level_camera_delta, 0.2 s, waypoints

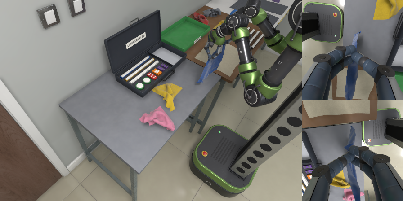R 492 678 1047, 3 100 -3, 77 -4 -63, 0, tips 0 -5 146, 12 3 148, -12 3 147. L 371 678 895, 2 100 -2, -78 3 62, 0, tips 0 6 145, 12 -3 147, -12 -5 147. Base. Camera 1761, 4 77 63, 100 -5 0

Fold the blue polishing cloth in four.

R500500500t500513494i500489494m500489495 L500500500500500500501t500490495i500509496m500510496 B500500500
